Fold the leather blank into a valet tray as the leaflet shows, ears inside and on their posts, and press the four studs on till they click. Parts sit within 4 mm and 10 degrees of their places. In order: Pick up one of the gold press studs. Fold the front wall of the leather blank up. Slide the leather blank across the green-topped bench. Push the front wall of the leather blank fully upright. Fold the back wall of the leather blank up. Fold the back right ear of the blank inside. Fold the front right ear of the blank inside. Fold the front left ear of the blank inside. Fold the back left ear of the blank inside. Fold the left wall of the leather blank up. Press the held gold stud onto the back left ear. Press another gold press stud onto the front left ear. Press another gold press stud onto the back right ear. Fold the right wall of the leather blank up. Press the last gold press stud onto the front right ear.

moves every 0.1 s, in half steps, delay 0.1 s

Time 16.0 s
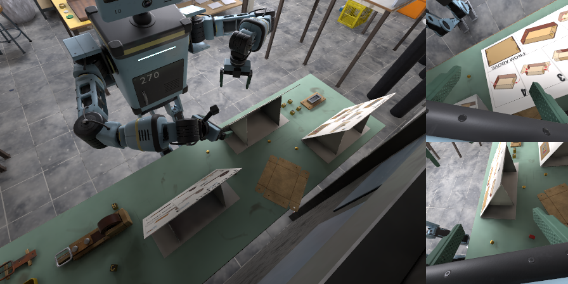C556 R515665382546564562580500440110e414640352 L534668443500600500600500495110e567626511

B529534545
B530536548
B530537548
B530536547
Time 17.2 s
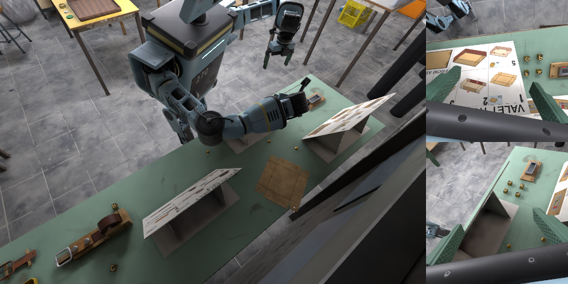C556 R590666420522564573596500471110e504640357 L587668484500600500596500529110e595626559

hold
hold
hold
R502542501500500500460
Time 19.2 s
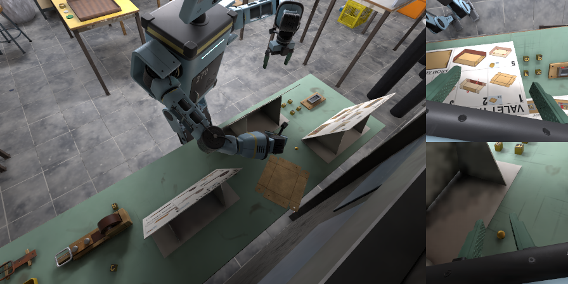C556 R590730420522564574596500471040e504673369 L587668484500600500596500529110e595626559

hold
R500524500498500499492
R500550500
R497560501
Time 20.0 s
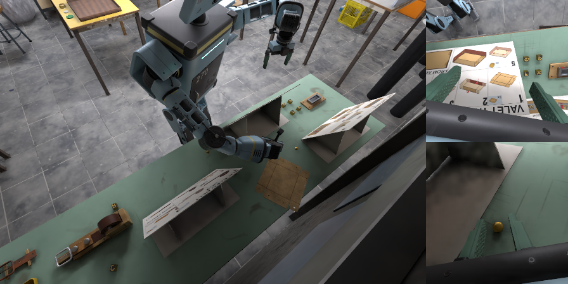C556 R589744420523564573596500471032e505679375 L587668484500600500596500529110e595626559

R500512500
R500508500
hold
hold
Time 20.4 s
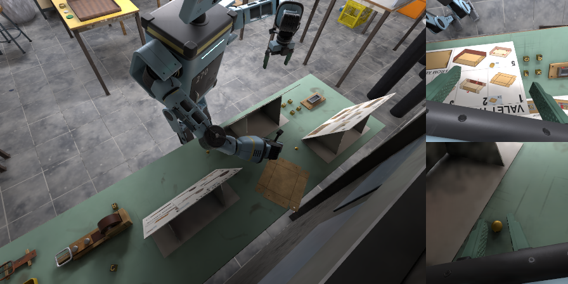C556 R589746421523565573596500471032e506680376 L587668484500600500596500529110e595626559

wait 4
R498504499
R498508499
hold
hold
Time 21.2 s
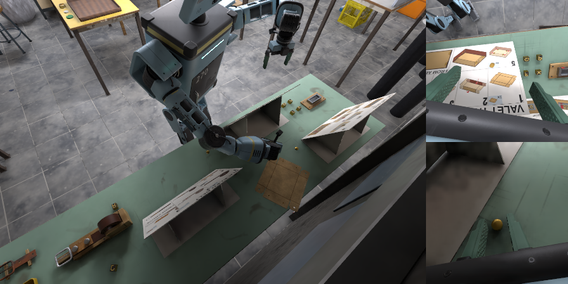C556 R589747420523565573596500471032e505681376 L587668484500600500596500529110e595626559

hold
R501504498
R501508498
hold
hold
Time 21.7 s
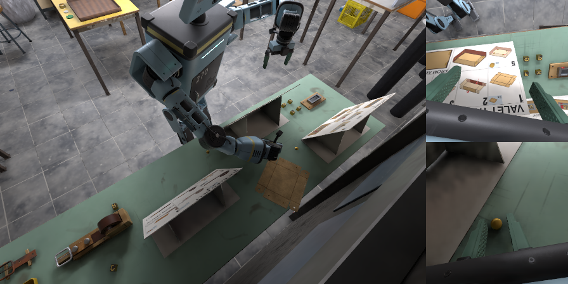C556 R589747420523565573596500471032e506681377 L587668484500600500596500529110e595626559

R501500504500500500497
R503496505
R503494505500500500496
hold
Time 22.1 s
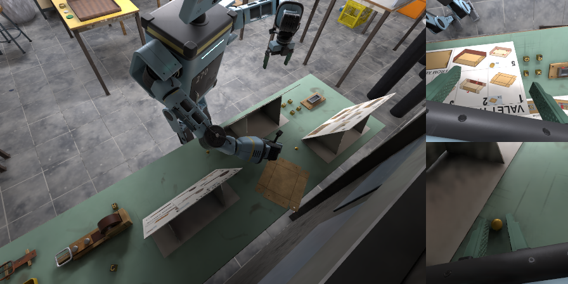C556 R589747421522565573596500471029e506681377 L587668484500600500596500529110e595626559

hold
R500502500500500500475
hold
R500500500
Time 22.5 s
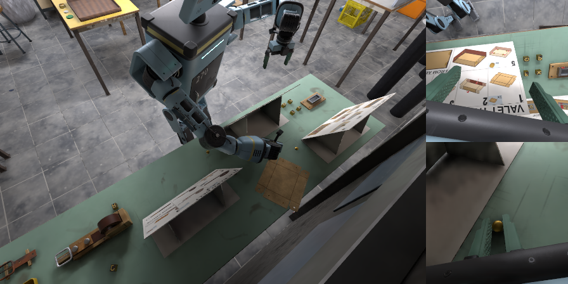C556 R589746421522565573596500471017e506681377 L587668484500600500596500529110e595626559

hold
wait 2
R500496500
R500476500
R500454500e493474468
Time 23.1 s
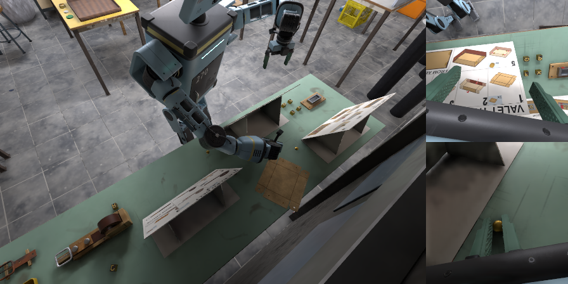C556 R589746421522565573596500471017e506681377 L587668484500600500596500529110e595626559

R498442499
R497438501
R499422502
R499404502
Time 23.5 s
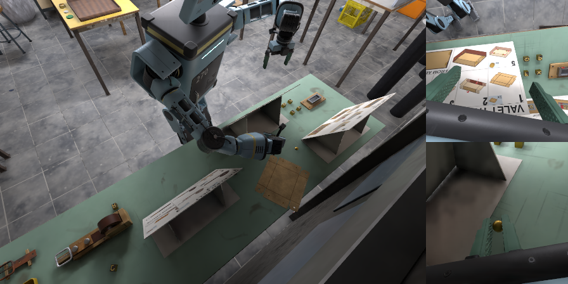C556 R589733421523565573596500470017e504675369 L587668484500600500596500529110e595626559

R499396502e495446465
R497398503e497444470
R497398503e500446475
R499396502e500448479
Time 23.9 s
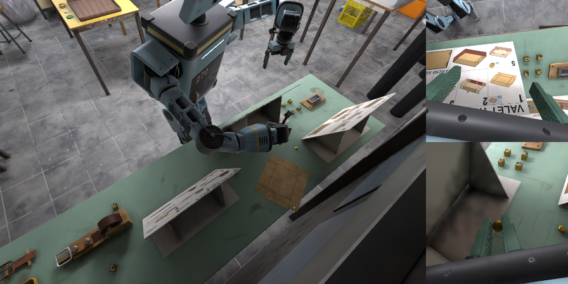C556 R589710421523565572596499470017e503664362 L587668484500600500596500529110e595626559

R499396502e501448484
R499396502e502448488
R499394502e503446490
R499396502e504448495
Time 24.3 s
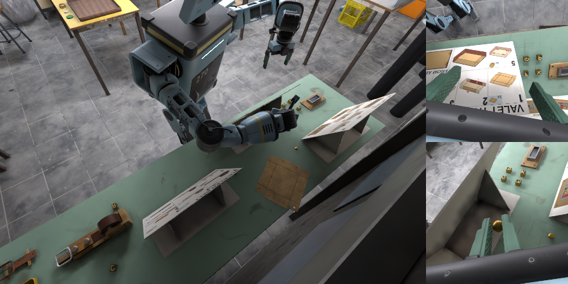C556 R589687421523565572596499470017e503652358 L587668484500600500596500529110e595626559

R499398502e505448497
R499402502e506450500
R499442502e504470501
R500480500
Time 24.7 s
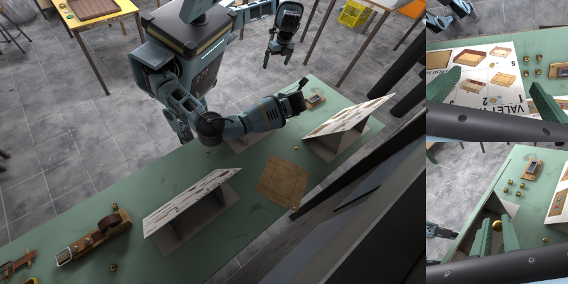C556 R589666421523565572596499470017e504641357 L587668484500600500596500529110e595626559

hold
hold
hold
B500499499
B501499494
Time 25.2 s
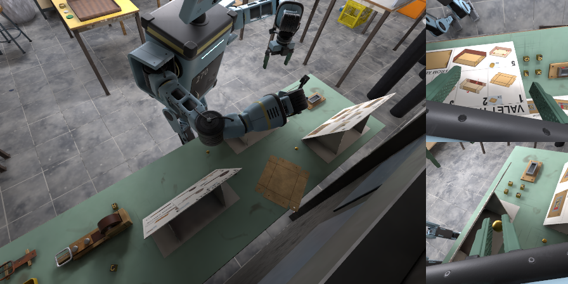C556 R589665421523565573596500471017e504639357 L587668484500600500596500529110e595626559

B502497485
B504495473
B506493462
B508492452
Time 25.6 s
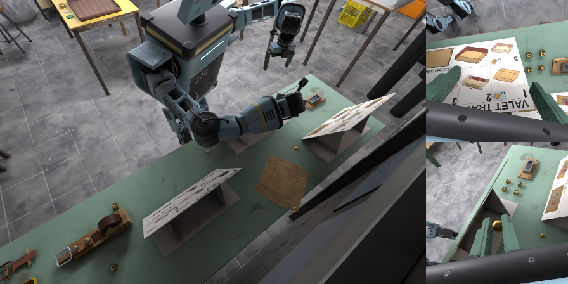C556 R587665415526565571594500466017e498639355 L587668478500600500597500525110e598626552

R501500498 B510490443
B511489436
B512487430
B512486426
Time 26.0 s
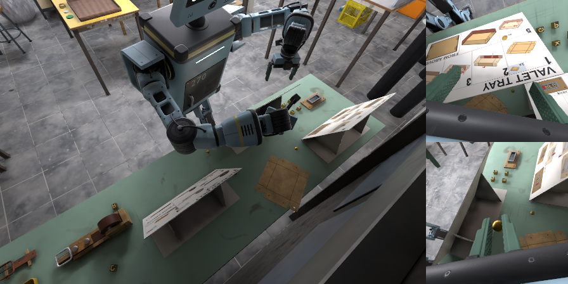C556 R576665392537565566587500451017e479639348 L587668454500600500600500508110e610626526

B512486423
B512486422
B513486423
B512486425
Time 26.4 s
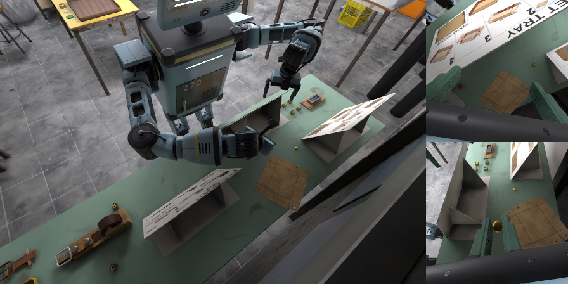C556 R555665364552565556573500432017e450639343 L579668421500600500599500485110e619626486

B511487429
B511488435
B510490442
B508491450
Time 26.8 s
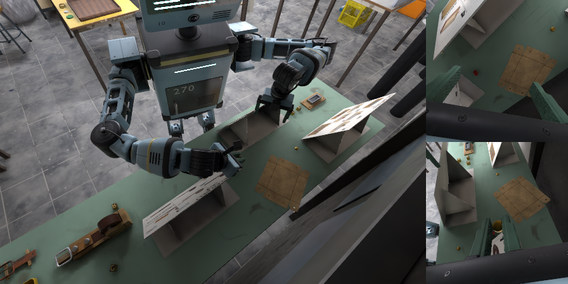C556 R529665343563565543557500418017e423639345 L566668394500600500593500464110e618626448

B507493459
B505495469
B503497480
hold
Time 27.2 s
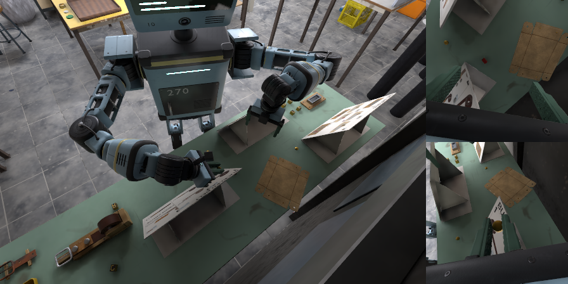C556 R512665333568565535546500411017e407639349 L555668379500600500588500452110e614626426

hold
hold
hold
hold
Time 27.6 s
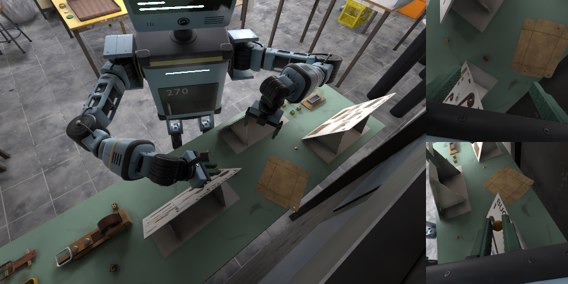C556 R511665333568565534545500411017e405639350 L554668378500600500587500451110e614626424

L518540491
L539580483
L549596480
L547594477
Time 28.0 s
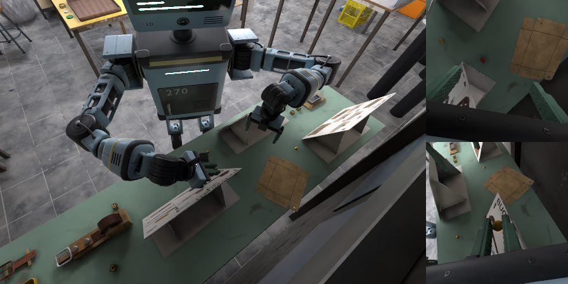C556 R511665332568565534545500411017e405639350 L558677376500600501587500451110e615630426

L545594479
L545594479e507526517
L545594479
L547594479
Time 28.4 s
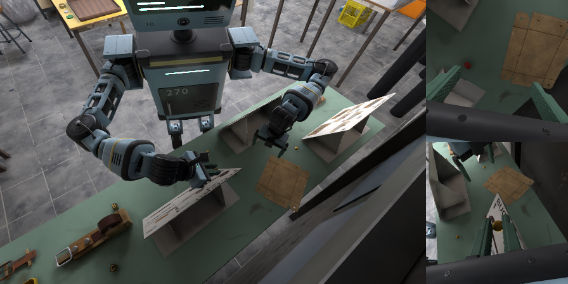C556 R511665332568565534545500411017e405639350 L568698371500600501587500451110e617638430

L547596479
L545594479
L545594479497500501500
L542586480e493522489
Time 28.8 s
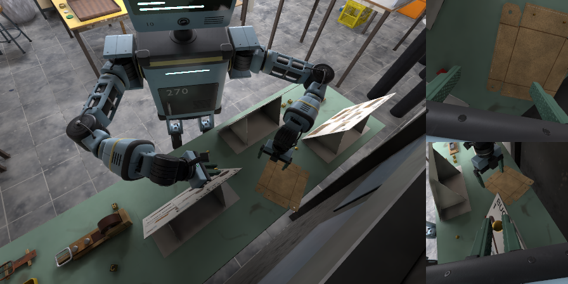C556 R511665332568565534545500411017e405639350 L578719366500600501587500451110e617645430

L525554487
hold
L500502500
hold
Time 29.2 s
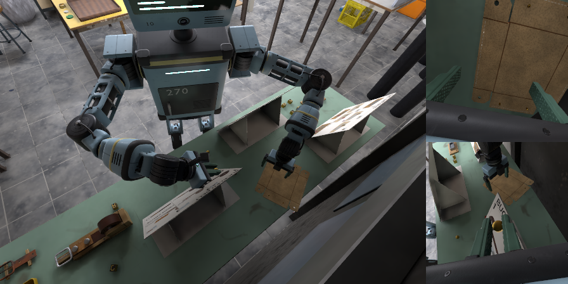C556 R511665332568565534545500411017e405639350 L584731364500600500587500451110e616648428

L502504501
L504526501501500498500
L508552502499500497500
L510564503499498497500
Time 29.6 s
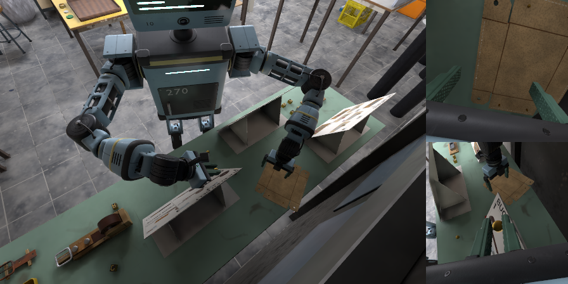C556 R511665332568565534545500411017e405639350 L585733364500600500587500451110e615649428

L510562503499498497500
L505542504499500497500
L501520503
L500508500
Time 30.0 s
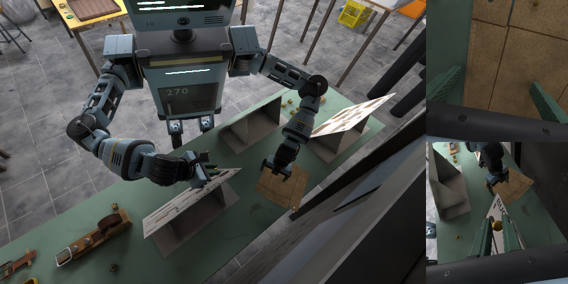C556 R511665332568565534545500411017e405639350 L587745365502600499587498451110e614654426

L500508500
L500508500
L500508500
L500508500
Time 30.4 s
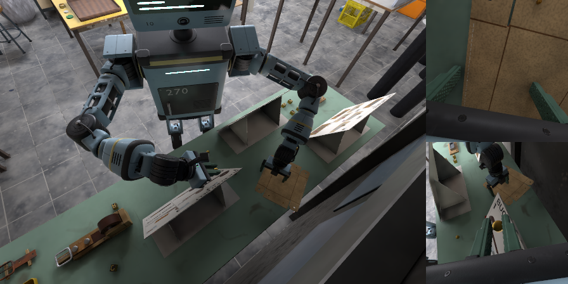C556 R511665332568565534545500411017e405639350 L587747365503600499587497452110e613655426

hold
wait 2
L499512502
L499514504500500500494
L501516504
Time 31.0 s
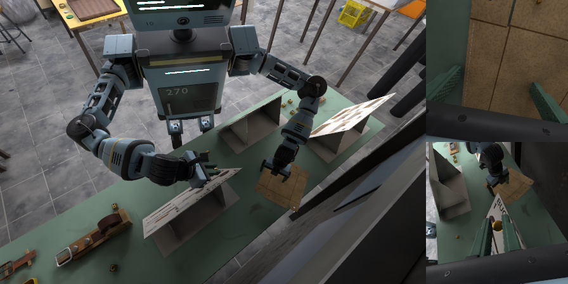C556 R511665333568565534545500411017e405639350 L587747365503600499587497452110e613655426

L501518504500500500485
hold
L501520504
hold
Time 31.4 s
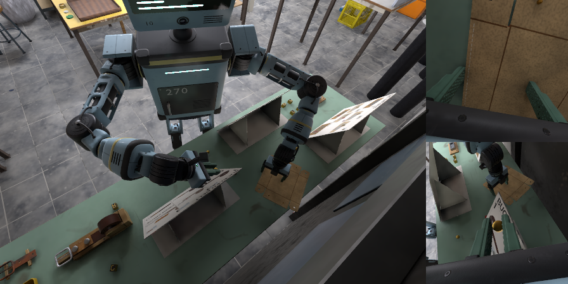C556 R510665333568565534545500411017e405639350 L586747365503600499587497452098e613655426

L501518504501500503494
L501518504503500505500
L501514504504500508500
L503512503508500513500
L503508503512500521490
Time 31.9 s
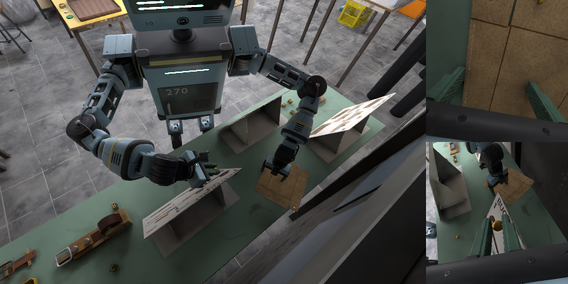C556 R510665333568565534545500411017e405639350 L586747365501600499587499451097e614655426

L503506503513500523500
L506506502513500523490
L508506501515500524500
L511508499513500523489
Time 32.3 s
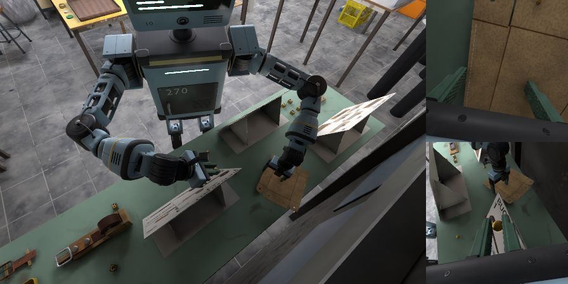C556 R510665333568565534545500411017e405639350 L586745365486599507586516452092e613655426

L511508499512500521500
L513510498511498518500
L514508496509498511500
L514506496e497498491
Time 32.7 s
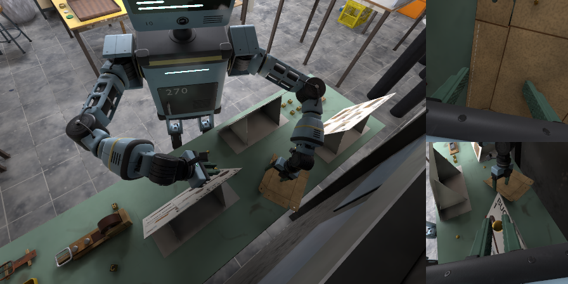C556 R510665333568565534545500411017e405639350 L587743364471595515582532453086e612656424

L511508497498498493500
L501512503492500485513
L496516505488500477500
L495514503486500472525
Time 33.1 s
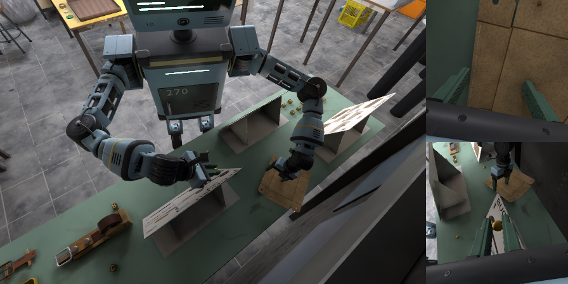C556 R511665332568565534545500411017e405639350 L588743364478597512585525453093e613655424

L497514501484500472500
L500512500487500477500
L500504500492500487500
hold
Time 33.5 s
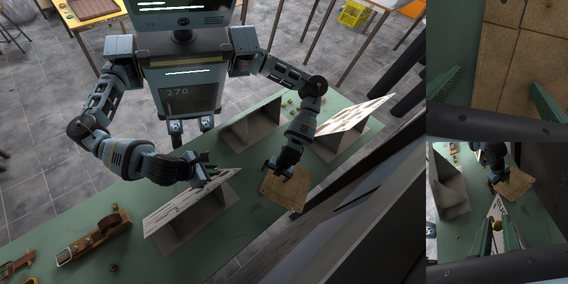C556 R511665332568565534545500411017e405639350 L587746364497600502587503451110e614654426

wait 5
L499502502
hold
hold
L500502500
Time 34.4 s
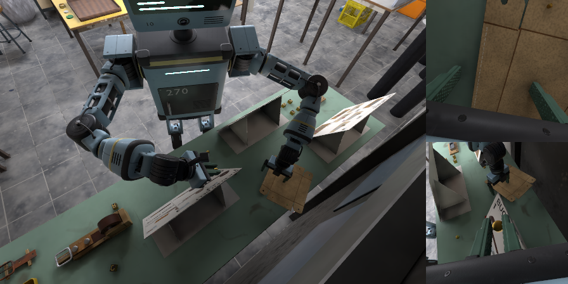C556 R511665332568565534545500411017e405639350 L587746364498600501587503451110e614654426

hold
L505506497498500499500
L515516492499498497500
L518518491499498497494
L512520495
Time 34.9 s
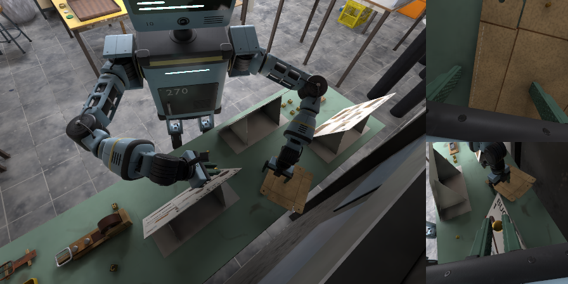C556 R511665333568565534545499411017e405639350 L589747363499600500588501452108e614654426

L506520502501500503487
hold
hold
hold
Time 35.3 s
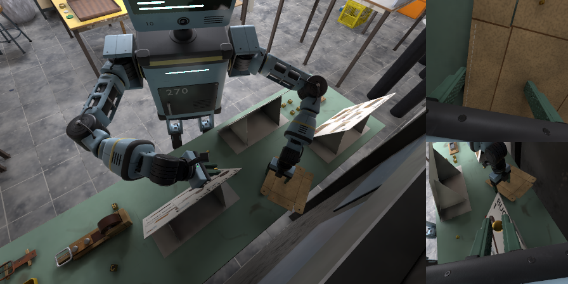C556 R511665333568565534545500411017e406639350 L591747362502600498588498452091e613654425

L496516507506502508500
L498514506508502513500
L501510504514500521494
L503506503516500528500
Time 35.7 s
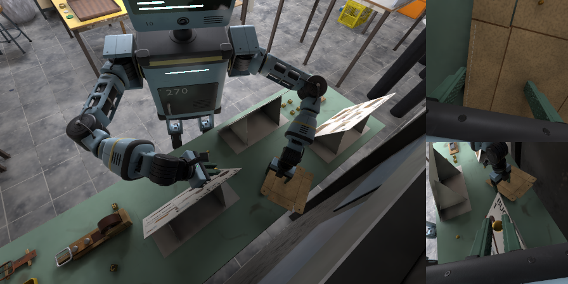C556 R511665333568565534545500411017e405639350 L591746362498600501588502452091e613654425

L506506502515500530491
L506506502515500526500
L506510500513500523492
L508510501512500521500
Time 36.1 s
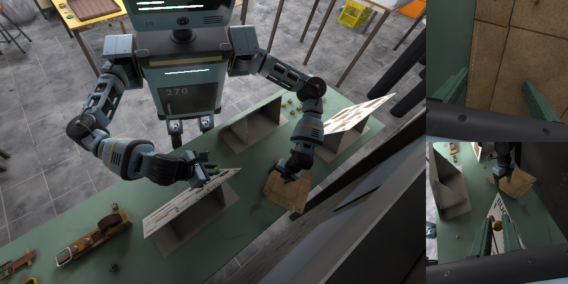C556 R510665333568565534545500411017e405639350 L592744362480598510585522453084e613655424

L509512499513500519492
L511514499513500519500
L511516499512500516492
L511516497510500516500
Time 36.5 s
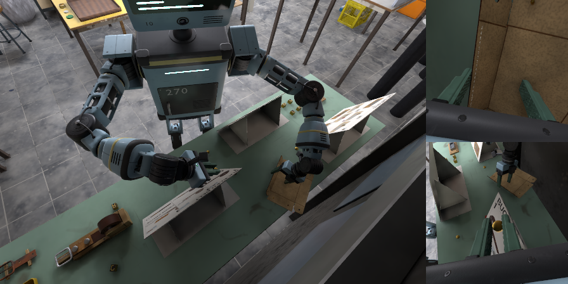C556 R510665333568565534545500411017e405639350 L593743361467593518581538455072e610658420

L511518499507500511493
L511520499
L509522499502500501492
L513524498
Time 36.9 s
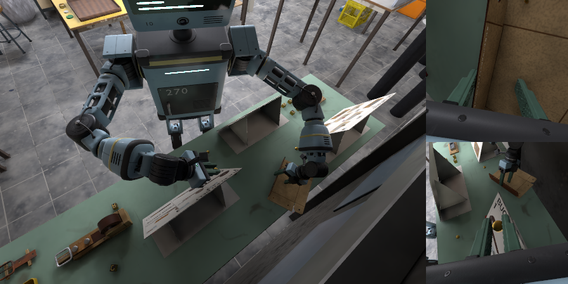C556 R510665333568565534545500411017e405639350 L595743360462590521579544456055e608660417

L511524499500500500488e493504489
L511526497497500495500
L506526500497500491486
L508524501497500491500
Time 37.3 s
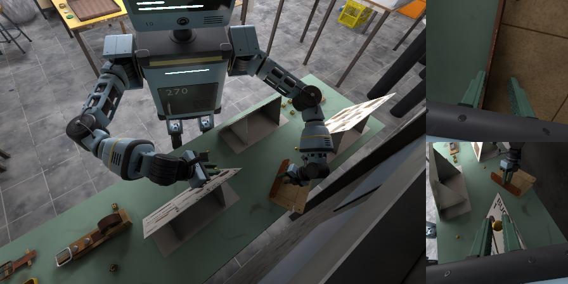C556 R511665333568565534545500411017e405639350 L597744359464591519580541456032e607659415

L506520502498500493490
L504516501497500495500
L502514501498500493500
L499512504495500488500
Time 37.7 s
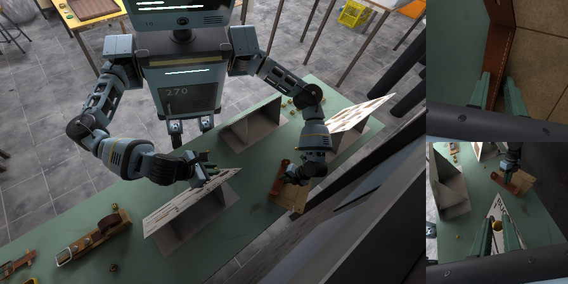C556 R510665333568565534545500411017e405639350 L598745358469594516582535455023e608658417

L494510506491500482505
L486512510488500479500
L484512512488500479516
L479510514490500480500
